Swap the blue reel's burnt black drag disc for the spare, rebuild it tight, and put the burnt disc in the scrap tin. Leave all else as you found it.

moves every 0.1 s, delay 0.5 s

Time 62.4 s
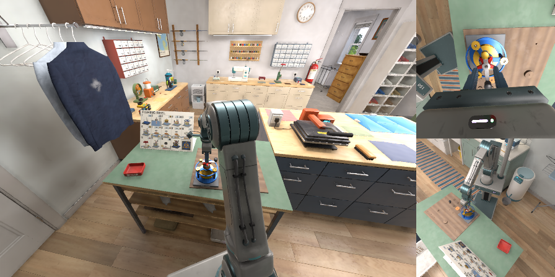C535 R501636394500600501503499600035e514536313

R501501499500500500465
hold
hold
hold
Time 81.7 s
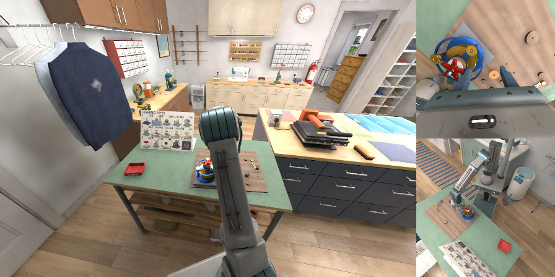C535 R515644407499600499568502574065e510546328

R498501474500502501500e494493487
R506500472
R514499474500501500500
R522499481500501500500
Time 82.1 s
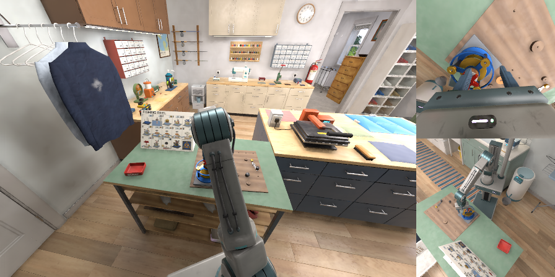C535 R503642408500600500569500572064e505546327

R528500494500502500500
R529501505499502500500
R527502516
R522502524500501500500
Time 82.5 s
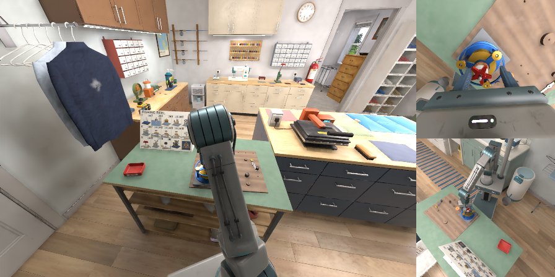C535 R502643397499600500571500571065e503542318

R512503528500502500500
R502503529
R490502525500502501500
R482501518
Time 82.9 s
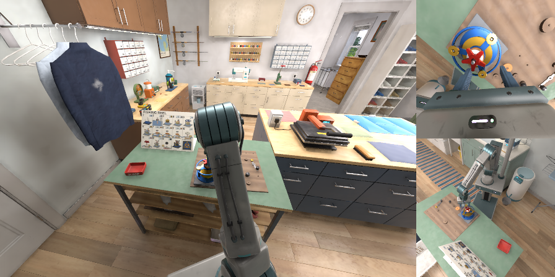C535 R511642396500600500572500569065e509539319

R476500506
R473499494501501499500
R474498481501502499500
R477497471
